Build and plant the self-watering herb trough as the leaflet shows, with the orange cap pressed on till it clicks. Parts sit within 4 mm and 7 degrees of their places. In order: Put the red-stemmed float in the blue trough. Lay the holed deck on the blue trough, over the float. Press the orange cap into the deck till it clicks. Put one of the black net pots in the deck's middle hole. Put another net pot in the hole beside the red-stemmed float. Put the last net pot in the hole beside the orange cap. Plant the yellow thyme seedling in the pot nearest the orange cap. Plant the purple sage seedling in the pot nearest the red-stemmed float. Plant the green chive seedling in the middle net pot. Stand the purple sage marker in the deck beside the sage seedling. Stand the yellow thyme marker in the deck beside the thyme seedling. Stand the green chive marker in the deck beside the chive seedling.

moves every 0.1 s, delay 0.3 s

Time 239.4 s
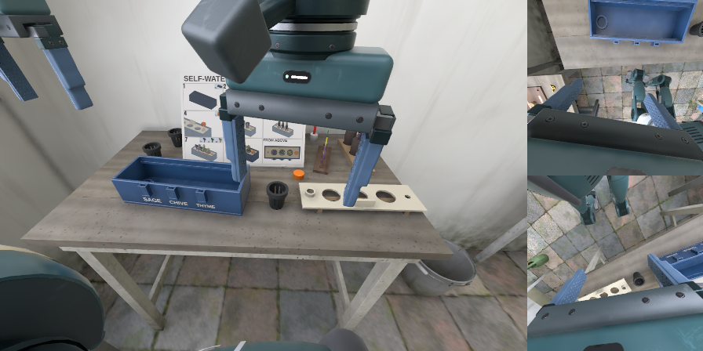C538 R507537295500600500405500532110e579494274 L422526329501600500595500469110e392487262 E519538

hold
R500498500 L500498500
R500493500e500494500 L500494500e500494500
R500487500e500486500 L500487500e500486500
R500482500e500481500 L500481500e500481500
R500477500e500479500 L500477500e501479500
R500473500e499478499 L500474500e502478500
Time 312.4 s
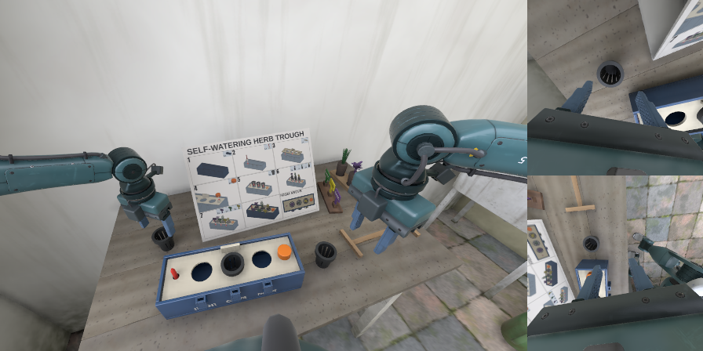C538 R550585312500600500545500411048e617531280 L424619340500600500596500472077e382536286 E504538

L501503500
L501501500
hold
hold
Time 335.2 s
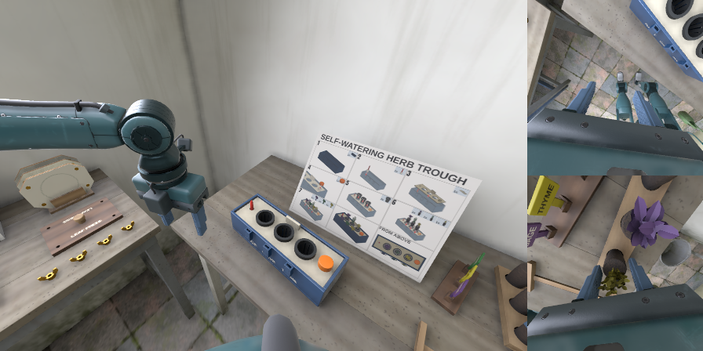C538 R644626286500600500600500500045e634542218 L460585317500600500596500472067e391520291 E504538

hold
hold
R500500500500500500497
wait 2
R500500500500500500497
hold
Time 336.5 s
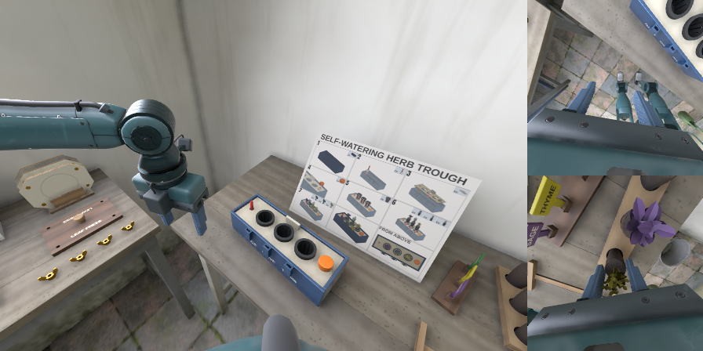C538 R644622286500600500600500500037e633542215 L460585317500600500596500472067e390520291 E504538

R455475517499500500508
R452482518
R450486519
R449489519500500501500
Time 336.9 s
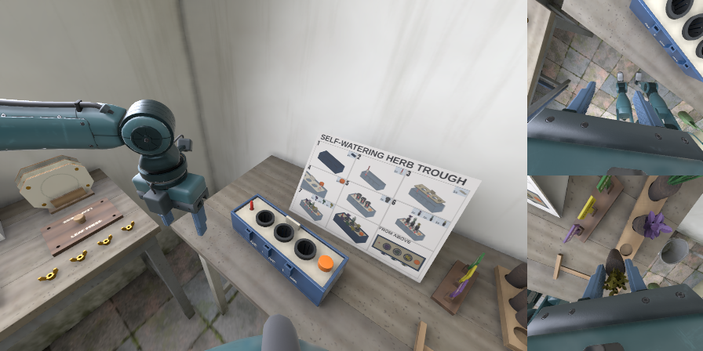C538 R631608291501600500600499500036e634542218 L460586317500600500596500472067e391520291 E504538

R449491519
R449492519
R449494519
R449495519e494494547 Le500501500
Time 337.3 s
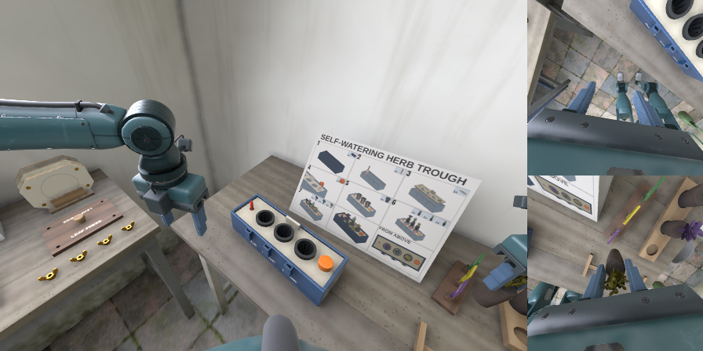C538 R609602299501600500600499500035e635541231 L460586317500600500596500472067e391520291 E504538

R449496519e489492550
R449496520
R449498520
R448499519
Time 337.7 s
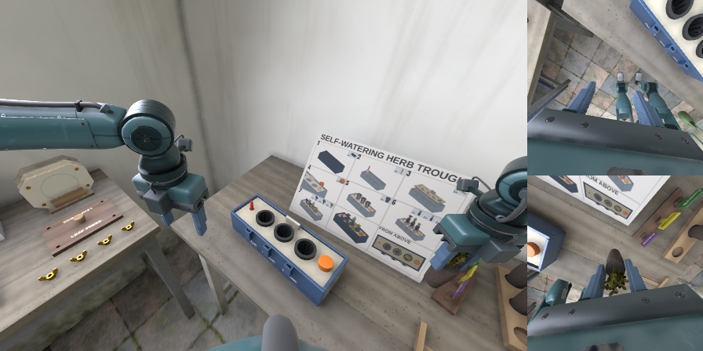C538 R586599308501600500600499500035e632539252 L460585317500600500596500472067e390520291 E504538

R448499519
R448500519e469496546
R449501520e464495544
R449503520
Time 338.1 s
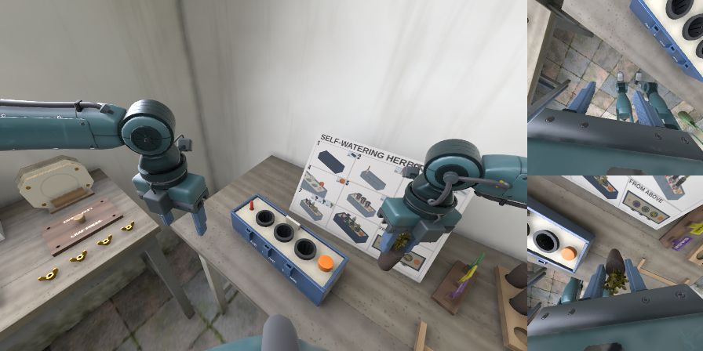C538 R564598316501600500600499500035e622537274 L460586317500600500596500472067e390520291 E504538

R450504519
R458505516500500501500
R468505512
R480505507
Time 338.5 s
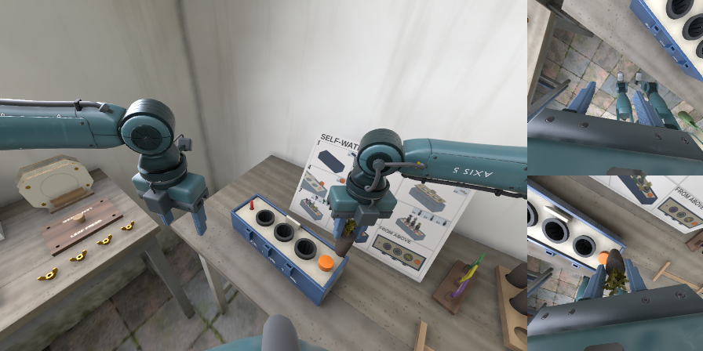C538 R541599325501600500600499500035e605536293 L460585317500600500596500472067e391520291 E504538

R489504504
R495503502
R499502501
hold
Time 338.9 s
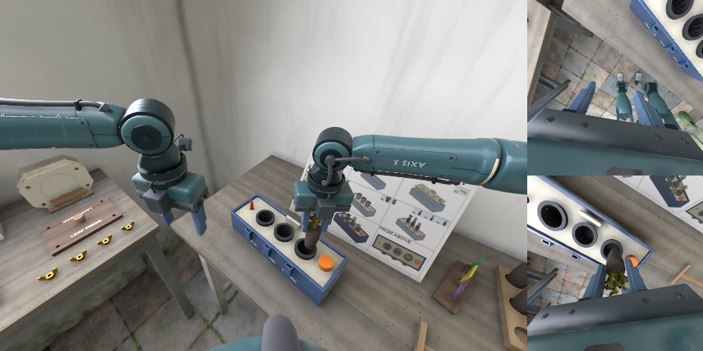C538 R529601329500600500600500500035e596538298 L460585317500600500596500472067e391520291 E504538

hold
R500500500
hold
R500502500
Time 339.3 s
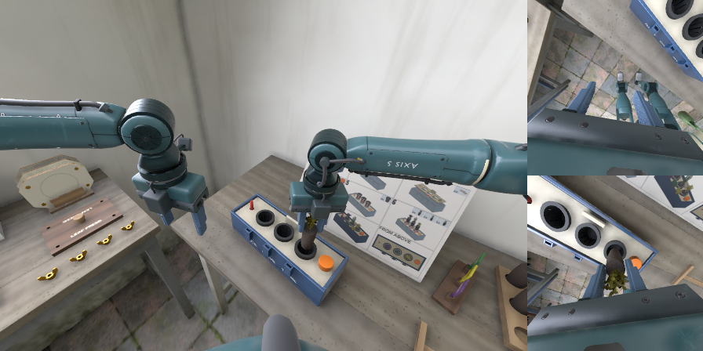C538 R528602330500600500600500500035e596538299 L460585317500600500596500472067e390520291 E504538

R499511500500500498500
R499521500500500496500
R499526500
R499527500
R500524500
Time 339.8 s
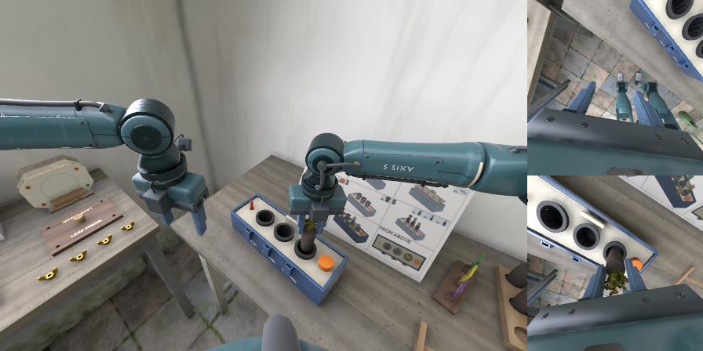C538 R528607330503600500600497500035e594540300 L460585317500600500596500472067e390520291 E504538

R500519500
R500513500
R500508500
R500504500
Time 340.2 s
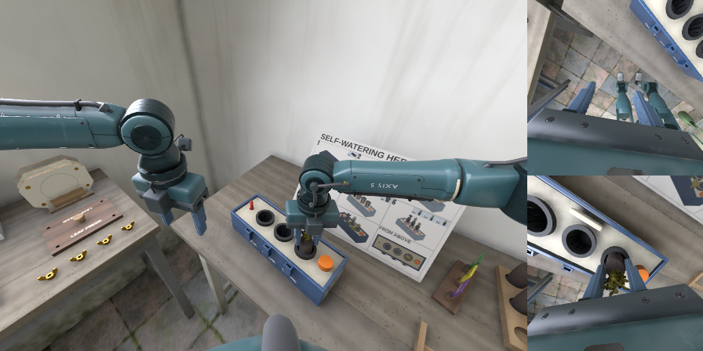C538 R528617330504600500600496500035e593545300 L460585317500600500596500472067e390520291 E504538

R500502500
hold
hold
hold
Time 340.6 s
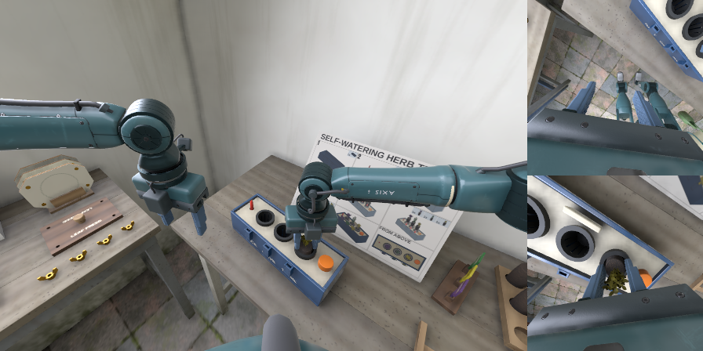C538 R528619330503600500600497500035e592547300 L460585317500600500596500472067e390520291 E504538

R500500500
R500501500500500500526
hold
hold
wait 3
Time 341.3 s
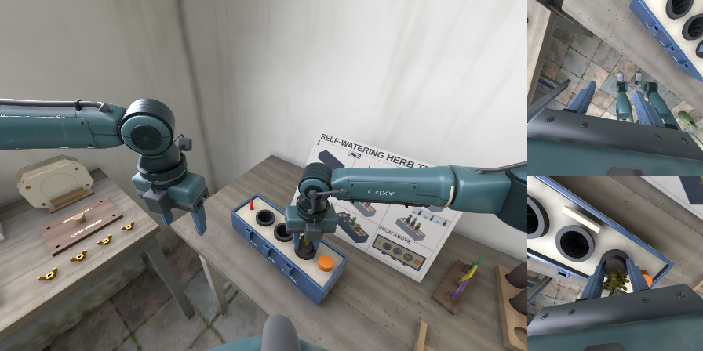C538 R528620330504600500600496500049e592547300 L460585317500600500596500472067e391520291 E504538

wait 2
R500490500
R500478500
R500469500
R503466499e505480499
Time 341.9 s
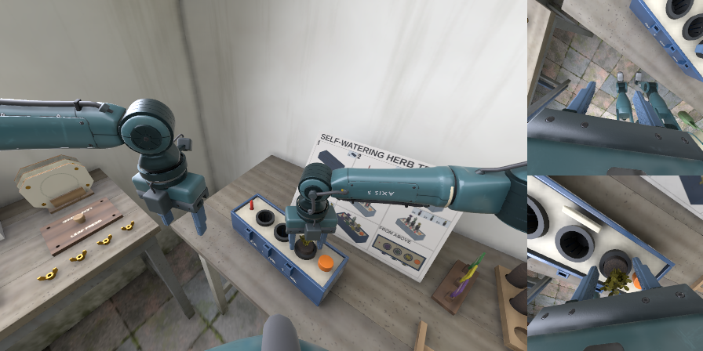C538 R528619330504600500600496500061e593546300 L460585317500600500596500472067e390520291 E504538

R515466497
R529469494
R541478491
R548486489
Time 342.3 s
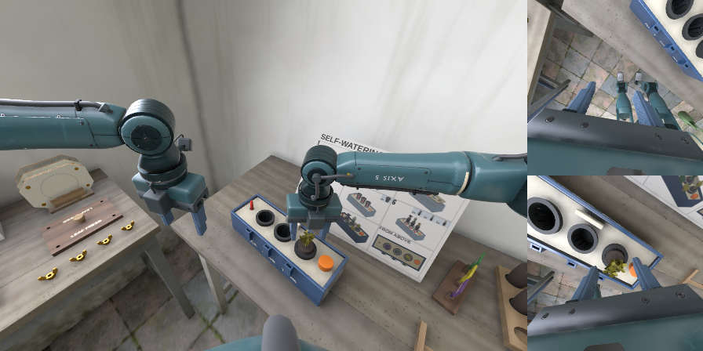C538 R529606330503600500600497500061e596539298 L460586317500600500596500472067e391520291 E504538

R551492488
R551495488500500500500
R552496489
R552497489
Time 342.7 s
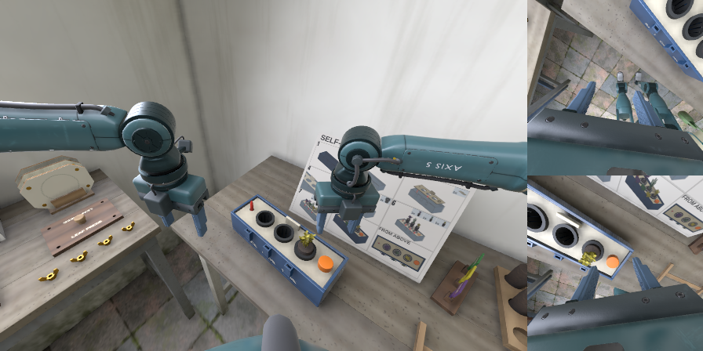C538 R547598325503600500600497500061e612536286 L460586317500600500596500472067e390521292 E504538

R552499489500500500500
R551500488
R552501488
R552501489499500501497
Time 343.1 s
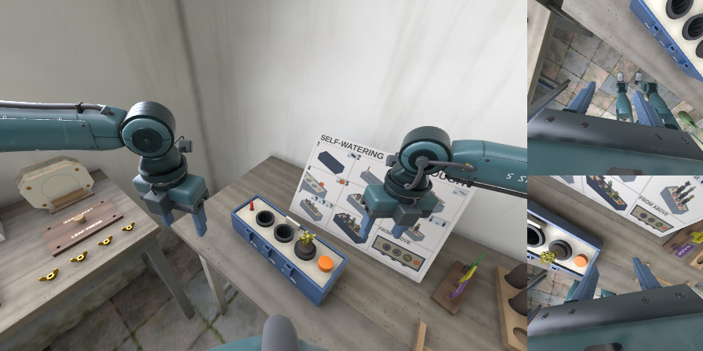C538 R570596320502600500600498500061e626538268 L460586317500600500596500472067e390521291 E504538

R551502489
R551503488500500500500
R552503489
R552504489
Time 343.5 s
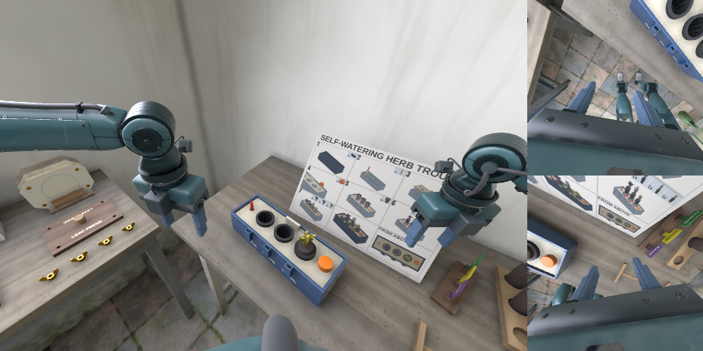C538 R593597315501600500600499500061e633539250 L460586317500600500596500472067e390521292 E504538

R551505489500500500500
R551506489
R551507488500500500500
R551508488
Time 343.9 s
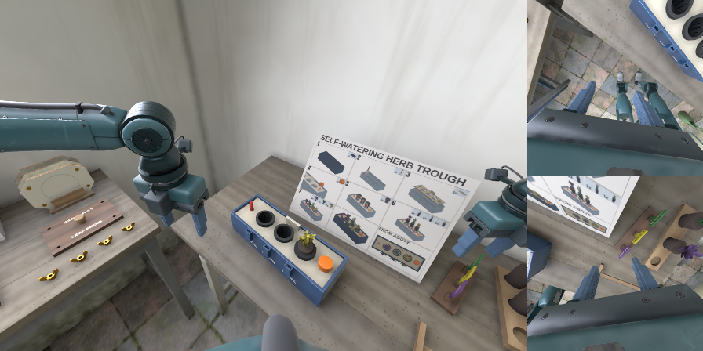C538 R615598310501600500600499500058e635541237 L460586317500600500596500472067e390521292 E504538

R550511489
R548513490500500500500
R540514492
R531515493
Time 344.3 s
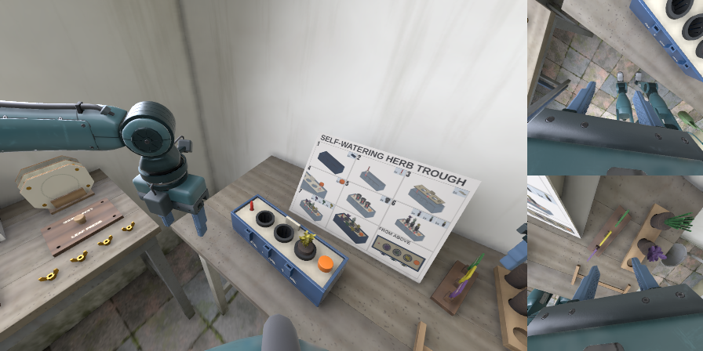C538 R638602305500600500600500500058e635541230 L460586317500600500596500472067e390521292 E504538

R518513496
R508510498
R503506500
hold
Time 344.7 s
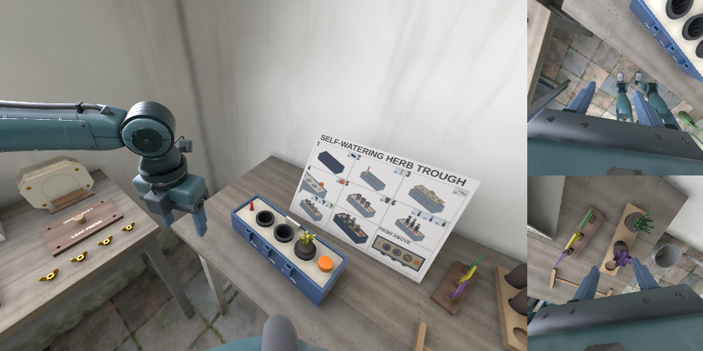C538 R654608301500600500600500500058e635541230 L460586317500600500596500472067e390521292 E504538

hold
R499500500
hold
hold
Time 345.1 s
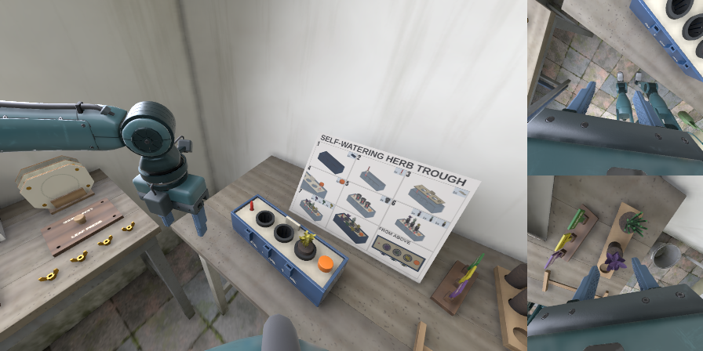C538 R655610301500600500600500500058e635541230 L460586317500600500596500472067e391521292 E504538

R500510499
R500521499500500500497
R500527499
R500529500500500500496
R500524500
R500518500500500500497
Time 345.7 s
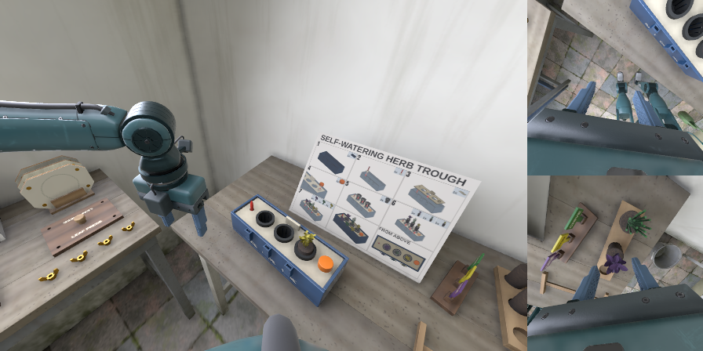C538 R655616300500600500600500500055e635542231 L460586317500600500596500472067e391521292 E504538

R500511500
R500507500501500500497
R499504500
R499502500500500500500
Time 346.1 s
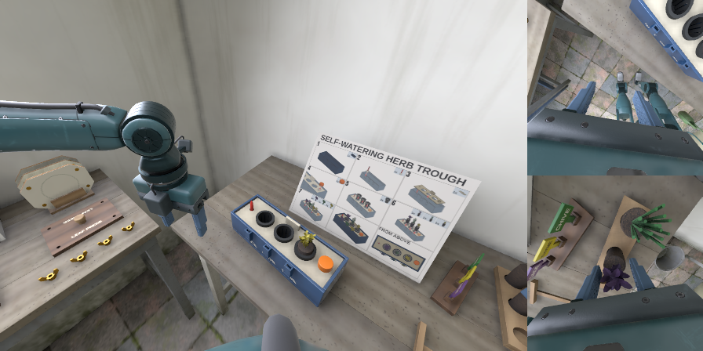C538 R655625300500600499600500500050e635543234 L460586317500600500596500472067e391521292 E504538

hold
hold
R501499500500500500497
R501499500500500500496
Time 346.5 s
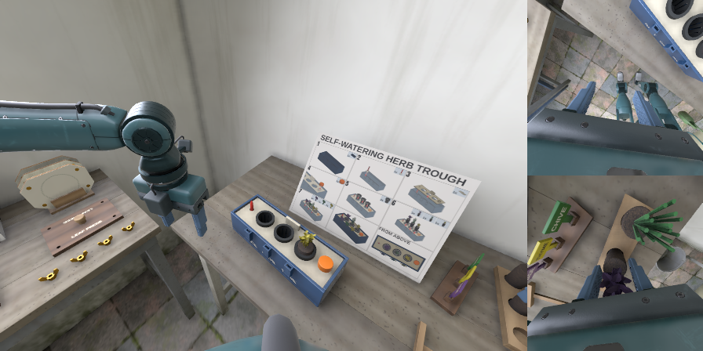C538 R655627300500600500600500500047e635543234 L460586317500600500596500472067e391521292 E504538

R500500500
R500500500500500500497
hold
R500500500
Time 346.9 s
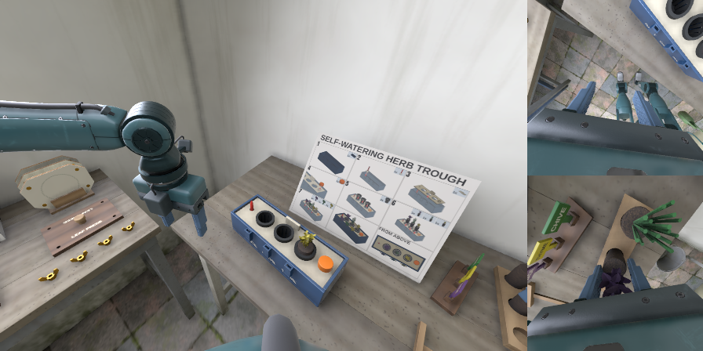C538 R655627300500600500600500500043e635543234 L460586317500600500596500472067e391521292 E504538

R500500500500500500497
hold
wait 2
R500487500500500500497
R498472501500500500496
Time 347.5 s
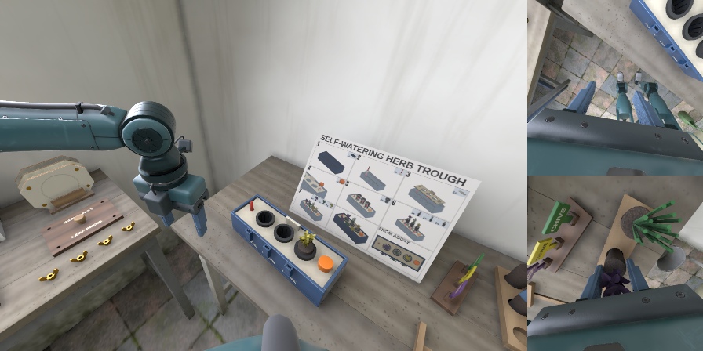C538 R655627300500600500600500500039e635543234 L460586317500600500596500472067e391521292 E504538

R491461503500500500508
R483456506
R472459510500500500508
R463466513
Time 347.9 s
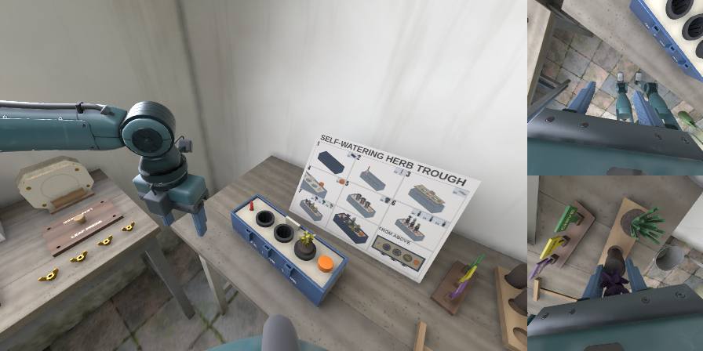C538 R653617301500600500600500500036e635542231 L460586317500600500596500472067e390521292 E504538

R456474516
R453480517
R451484517
R451487517
